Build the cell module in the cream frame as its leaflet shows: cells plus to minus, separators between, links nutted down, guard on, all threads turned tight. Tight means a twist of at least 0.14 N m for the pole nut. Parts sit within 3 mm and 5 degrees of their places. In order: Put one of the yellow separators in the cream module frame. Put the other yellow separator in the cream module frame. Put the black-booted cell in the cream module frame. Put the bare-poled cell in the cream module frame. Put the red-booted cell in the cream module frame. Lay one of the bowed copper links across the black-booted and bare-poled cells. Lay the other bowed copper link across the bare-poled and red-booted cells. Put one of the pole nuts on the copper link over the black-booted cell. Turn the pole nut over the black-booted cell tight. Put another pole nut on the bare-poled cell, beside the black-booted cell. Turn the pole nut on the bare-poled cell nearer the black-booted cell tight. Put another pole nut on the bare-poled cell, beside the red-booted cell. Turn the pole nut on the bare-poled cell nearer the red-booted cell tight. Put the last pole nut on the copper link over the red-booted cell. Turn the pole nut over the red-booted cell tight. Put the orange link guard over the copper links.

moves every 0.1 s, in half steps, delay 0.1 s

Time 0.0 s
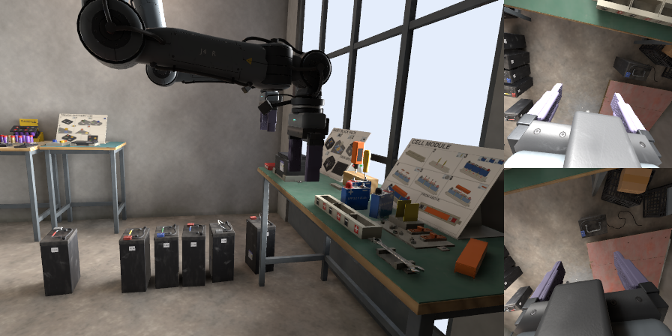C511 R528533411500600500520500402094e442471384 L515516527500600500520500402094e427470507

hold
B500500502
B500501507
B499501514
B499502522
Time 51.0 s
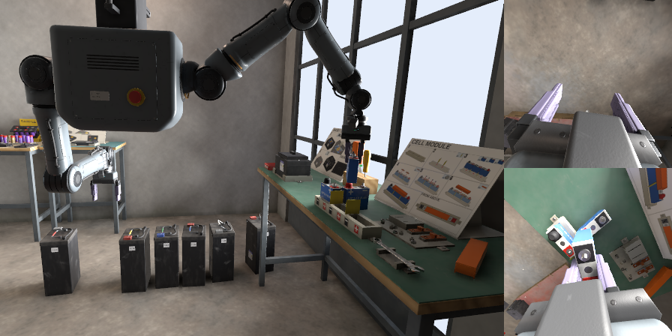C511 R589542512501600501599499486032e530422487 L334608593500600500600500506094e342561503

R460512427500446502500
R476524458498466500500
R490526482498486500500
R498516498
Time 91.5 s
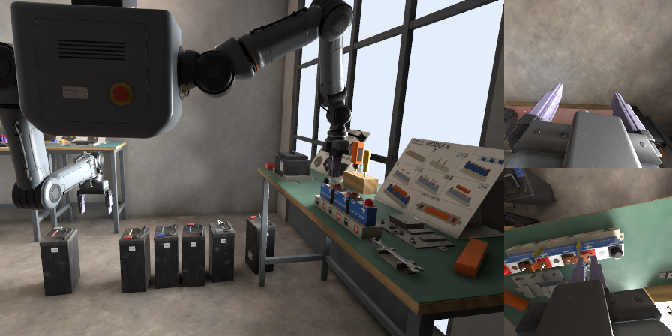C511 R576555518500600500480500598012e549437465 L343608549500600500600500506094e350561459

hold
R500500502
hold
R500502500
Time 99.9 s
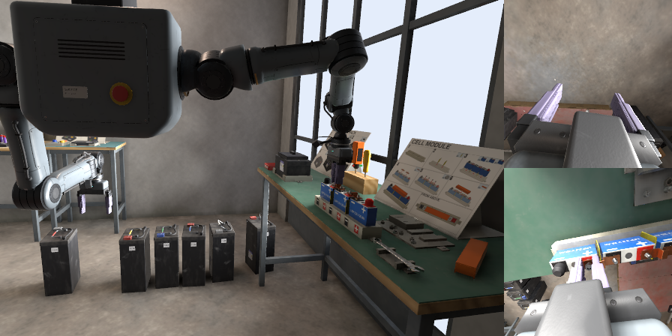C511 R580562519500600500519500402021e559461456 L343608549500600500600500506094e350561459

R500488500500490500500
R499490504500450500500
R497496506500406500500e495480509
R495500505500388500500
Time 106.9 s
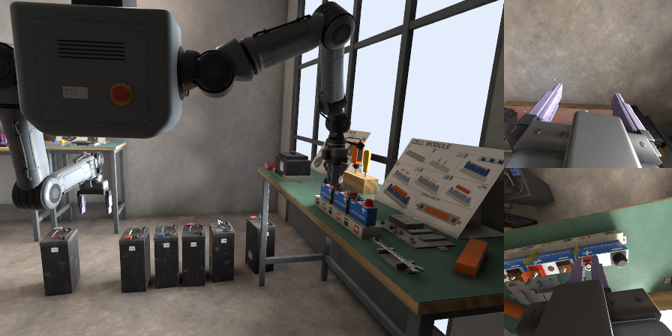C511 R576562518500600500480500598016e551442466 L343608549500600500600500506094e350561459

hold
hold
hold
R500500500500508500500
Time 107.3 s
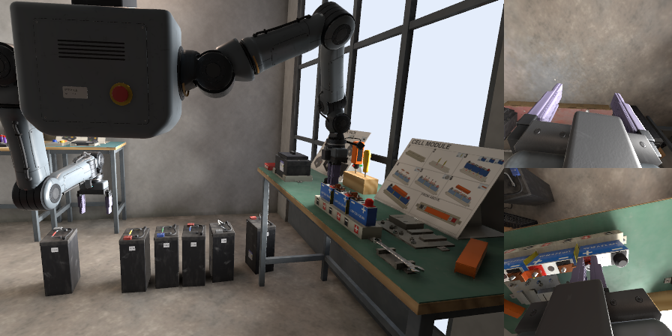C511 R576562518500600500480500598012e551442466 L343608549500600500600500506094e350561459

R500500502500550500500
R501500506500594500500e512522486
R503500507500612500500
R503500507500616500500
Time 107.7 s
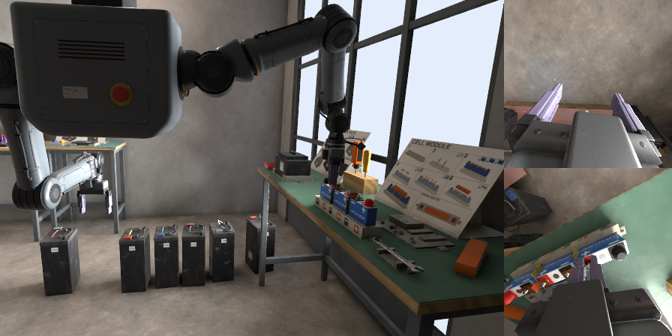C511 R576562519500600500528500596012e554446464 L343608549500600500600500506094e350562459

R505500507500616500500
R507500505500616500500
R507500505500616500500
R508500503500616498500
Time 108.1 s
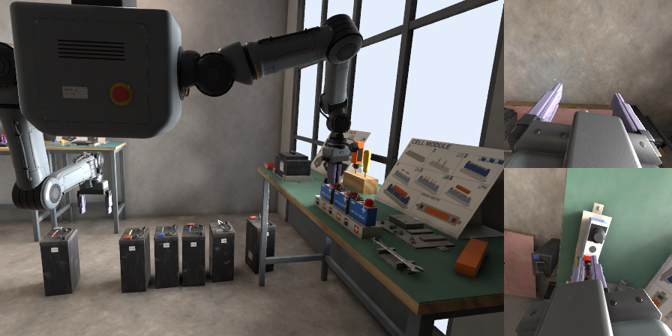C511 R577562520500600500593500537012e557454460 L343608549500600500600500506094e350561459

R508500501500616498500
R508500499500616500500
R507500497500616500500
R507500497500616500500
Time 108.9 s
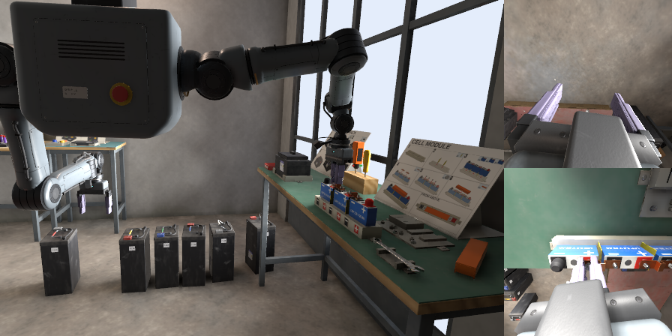C511 R580562519500600500524500403012e559461456 L343608549500600500600500506094e350561459

R500500500
hold
R500500500500500500510
R500500500500500500504
hold
R500494500
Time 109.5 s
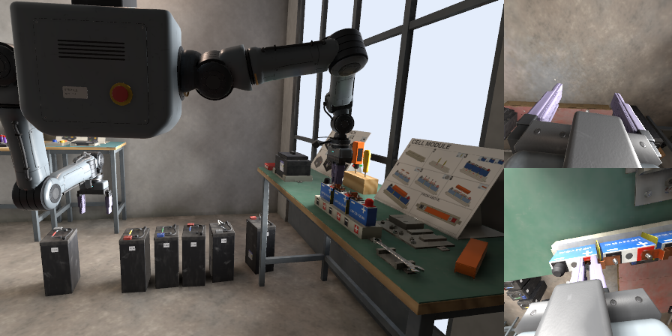C511 R580562519500600500520500402012e559461456 L343608549500600500600500506094e350561459

R500486500500492500500
R499488504500450500500e497486506
R497496506500406500500e496484512
R495502505500388500500
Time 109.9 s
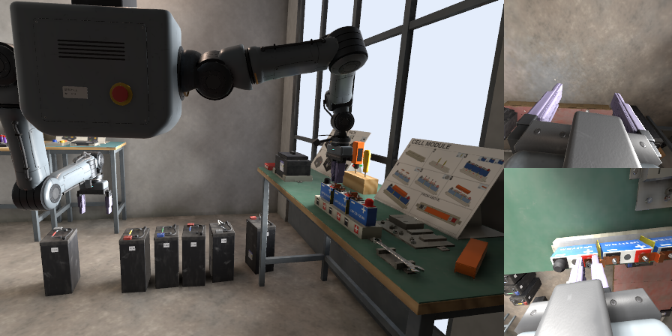C511 R580560519500600500545500411016e558458457 L343608549500600500600500506094e350561459

R493502505500384500500
R493500503500384500500
R494498501500384500500
R492498501500384500500
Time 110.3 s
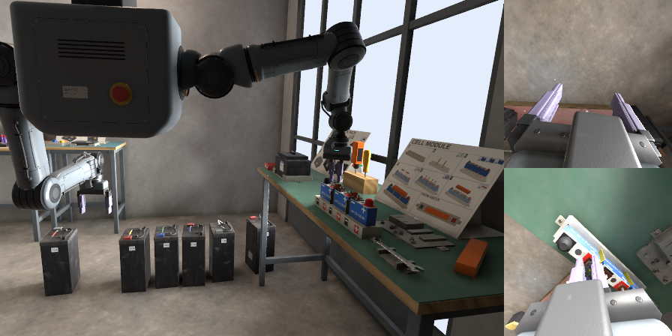C511 R578560520500600500598500479016e557455459 L343608549500600500600500506094e350561459

R492500499500384500500e490472515
R494500497500384500500e488468516
R494500497500384500500
R495500495500384500500
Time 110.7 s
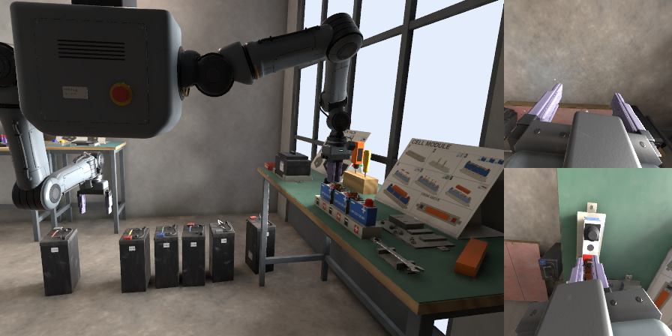C511 R577560520500600500577500563016e554448462 L343608549500600500600500506094e350562459

R495500493500384500500
R499500492500384500500
R499500494500392502500e482468524
R501506496500434500500
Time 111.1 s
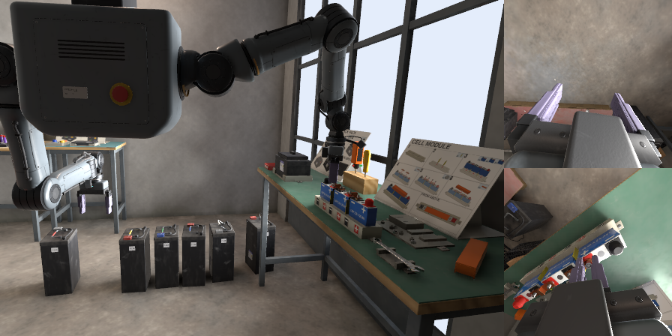C511 R576560519500600500499500600016e551441466 L343608549500600500600500506094e350561459

R500512500500478500500
R500510500
R500502500500502500484
R500500500
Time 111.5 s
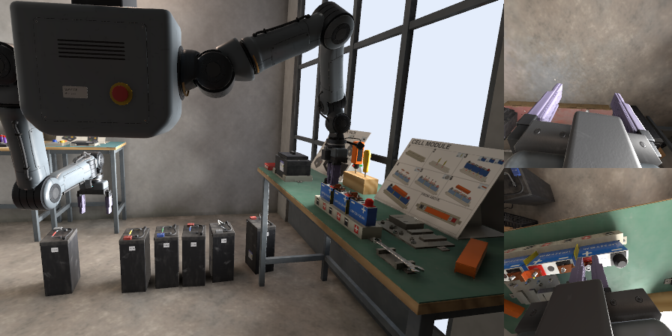C511 R576562518500600499480501598016e551441467 L343608549500600500600500506094e350561459

hold
hold
hold
hold
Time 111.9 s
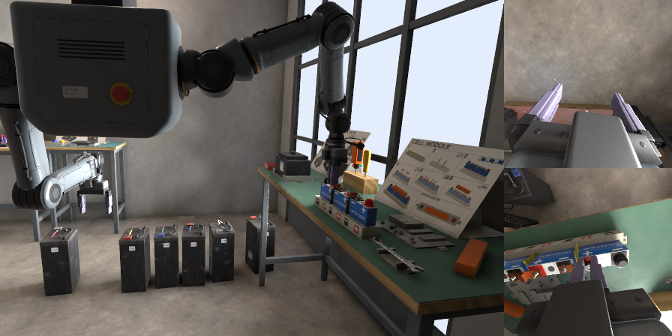C511 R576562518500600499480501598012e551441467 L343608549500600500600500506094e350561459

R500500502500508500500
R501500504500548500500
R501500506500592500500
R503500507500612498500
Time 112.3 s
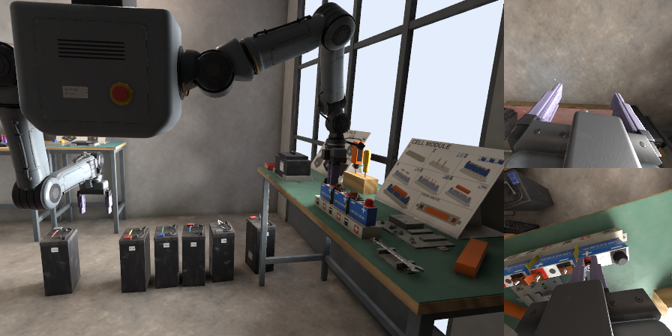C511 R576562519500600499507501600012e553445465 L343608549500600500600500506094e350561459

R503500507500616498500
R505500507500618500500
R507500505500616500500e510526487
R508500503500616500500
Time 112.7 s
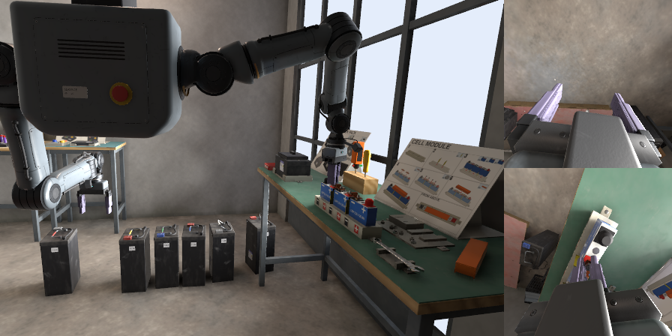C511 R577562520500600500582500557012e556452461 L343608549500600500600500506094e350561459

R508500501500616498500
R508500499500616498500
R508500499500616500500
R507500497500616500500
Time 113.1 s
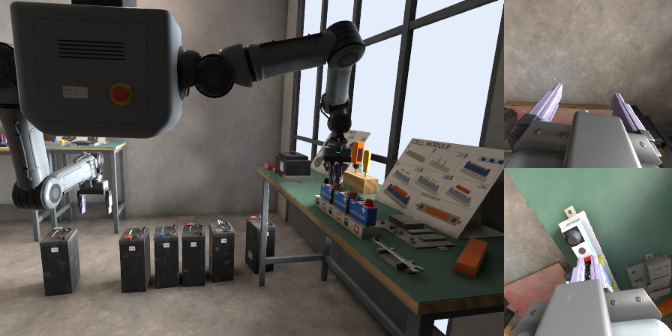C511 R579562520500600500596500471012e558458458 L343608549500600500600500506094e350561459

R505500495500616500500
R505500495500616500500
R503500494500608500500
R501500496500566500500
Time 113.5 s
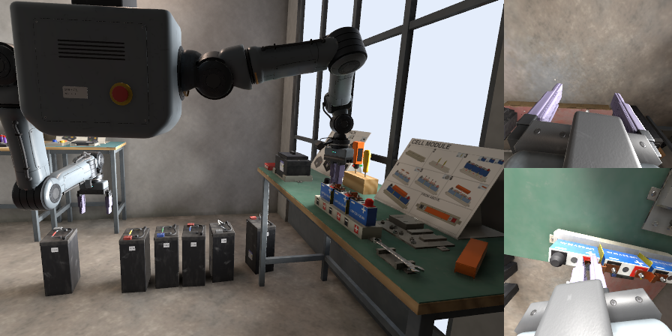C511 R580562519500600500538500408012e559460456 L343608549500600500600500506094e350561459

R500500500500522500500
hold
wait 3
R500500500500500500510
R500500500500500500504
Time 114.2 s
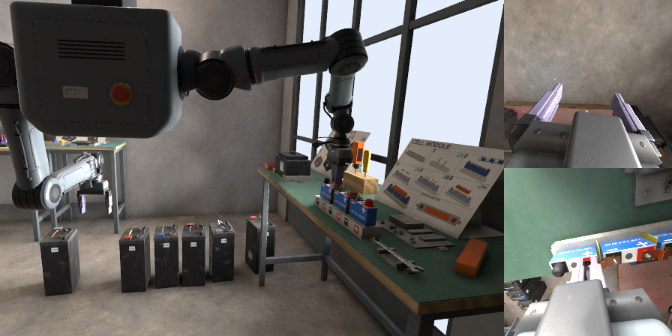C511 R580562519500600500520500402012e559461456 L343608549500600500600500506094e350561459

R500496502
R500488500
R500488500500472500500
R497494504500426500500
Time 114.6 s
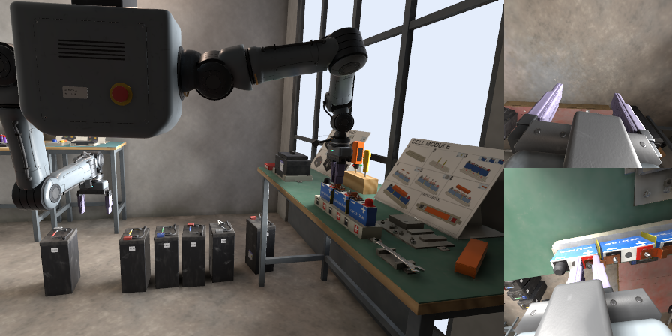C511 R580560519500600500528500404016e558460456 L343608549500600500600500506094e350561459

R495498507500394500500
R495500505500384500500e496484514
R495500503500384500500
R493500503500384500500
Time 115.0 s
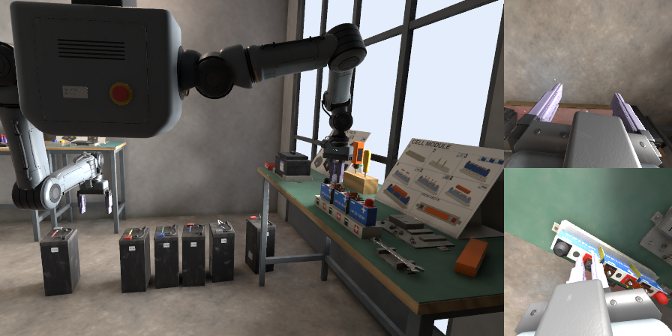C511 R579560520500600500591500458016e558456458 L343608549500600500600500506094e350561459

R492500501500384500500
R492500501500384500500e490470515
R494500499500384500500
R492500497500384502500
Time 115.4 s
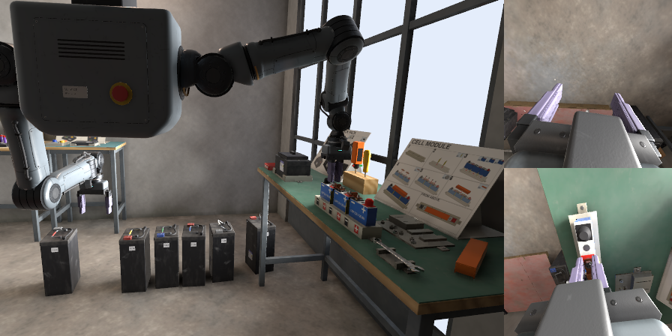C511 R577560520500600500589500545016e556450461 L343608549500600500600500506094e350561459

R495498495500384500500
R497498493500384500500
R497500492500384500500
R499500494500384500500e480464523
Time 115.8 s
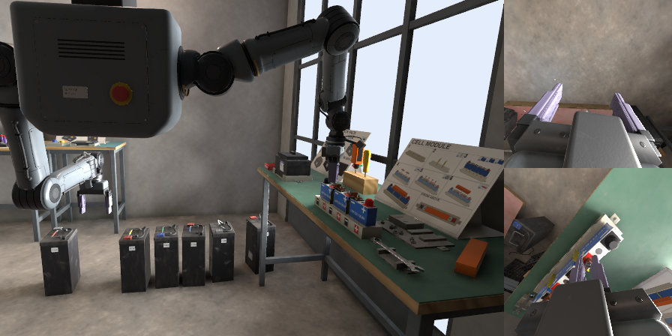C511 R576560519500600500521500598016e553444464 L343608549500600500600500506094e350561459

R499504496500410500500
R500512498500458500500
R500512498
R500506500
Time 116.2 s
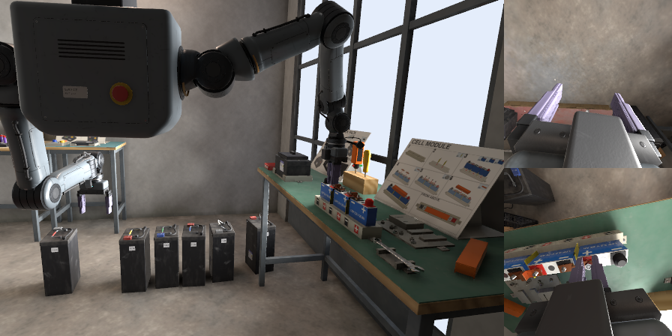C511 R576562518500600499480501598016e551441467 L343608549500600500600500506094e350561459

R500502500500502500484
hold
hold
hold
hold
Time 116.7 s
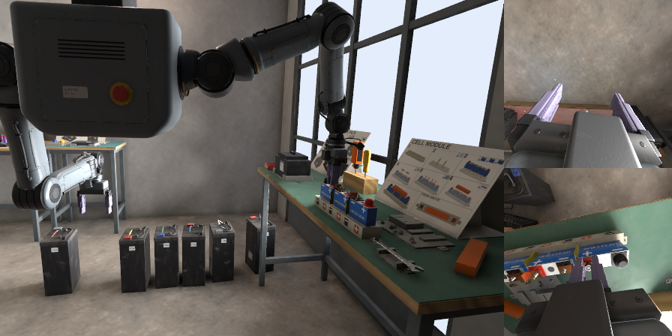C511 R576562518500600499480501598015e551442467 L343608549500600500600500506094e350561459

hold
R501500504500526500500
R501500506500574500500
R501500506502606500500
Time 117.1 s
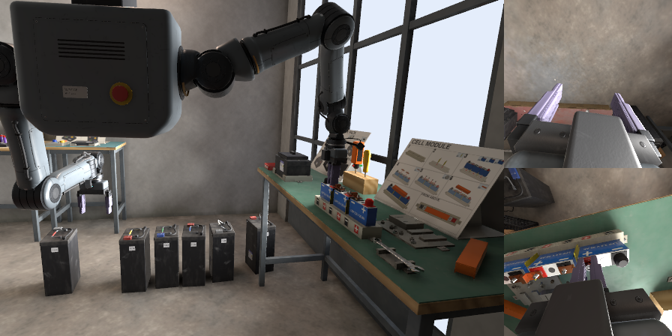C511 R576562519500600499497501600012e552444466 L343608549500600500600500506094e350561459

R503500507502614500500
R505500507500616500500
R505500507498616500500e512530490
R507500505500616498500
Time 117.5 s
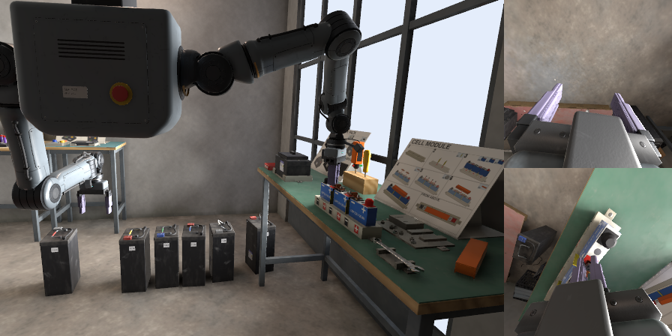C511 R577562520500600500575501566012e556451461 L343608549500600500600500506094e350561459

R508500503500616498500
R508500501500616500500
R508500499500616500500
R508500497500616500500
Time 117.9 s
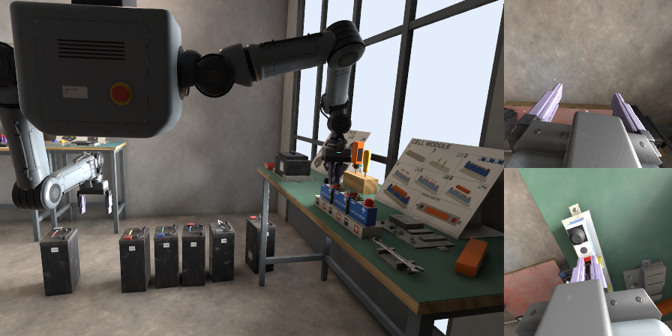C511 R578562520500600500598500483012e558457459 L343608549500600500600500506094e350561459

R507500497500616500500
R505500495500616500500
R505500495500616500500
R503500496498590500500
